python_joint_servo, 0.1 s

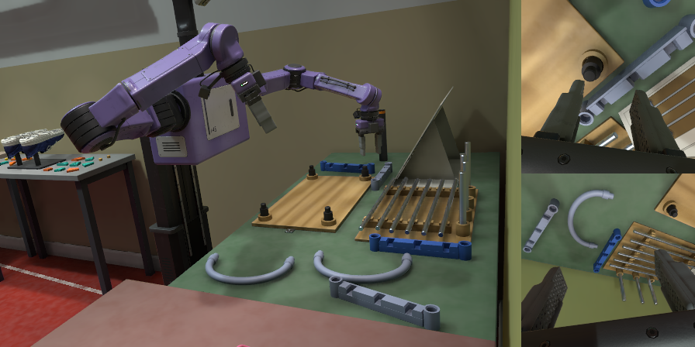R joints 107 82 104 125 -39 -110 48, 425 -278 369, 32 22 -92, -56 83 1, 94. L joints 105 76 60 95 -60 -90 -11, 479 447 108, -2 -2 -100, 81 58 -3, 50. Torso joints 829. Base. Camera 909 -1212 543, -46 84 -27, 89 45 -12
right.servo_j([1.861, 1.433, 1.813, 2.182, -0.672, -1.925, 0.835])
right.gripper.move(0.094)
left.servo_j([1.837, 1.321, 1.045, 1.653, -1.040, -1.569, -0.185])
left.gripper.move(0.050)
torso.move(0.829)
base.move(0.000, 0.000, 0.000)

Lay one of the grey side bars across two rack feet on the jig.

left.servo_j([1.800, 1.276, 1.068, 1.575, -1.035, -1.547, -0.574])
base.move(0.000, 0.000, 0.001)
